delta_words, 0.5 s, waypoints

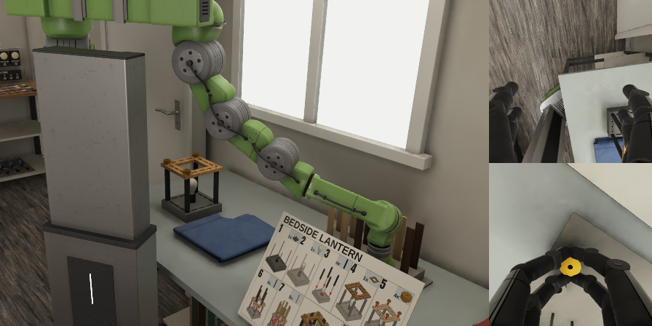R 374 785 1101, 0 100 0, -96 0 28, 0, tips 19 -6 146, 18 6 145, -18 6 145, -18 -6 145. L -589 484 1821, 0 100 0, 85 0 52, 126, tips 18 74 147, 18 -74 147, -18 -74 147, -18 74 147. Base. Camera 826, 1 34 94, 100 -4 0

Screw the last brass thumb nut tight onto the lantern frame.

R up 134 tipaway 0t500507496i500488494m500489495r500511495 L left 1 tipaway 0 B500500500
